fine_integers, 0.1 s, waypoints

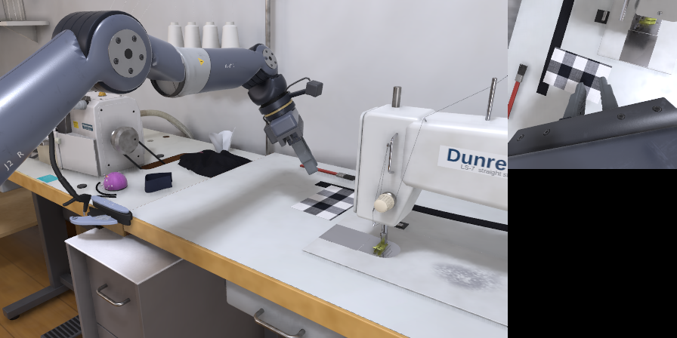R 534 -544 877, -11 -48 -87, -98 22 1, 24. Camera -261 -347 1157, 94 -10 -33, -11 -99 -1
53447,-54380,87717,16857,-21057,4433,2408

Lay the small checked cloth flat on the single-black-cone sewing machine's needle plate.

53458,-54369,84917,16892,-21017,4428,2408
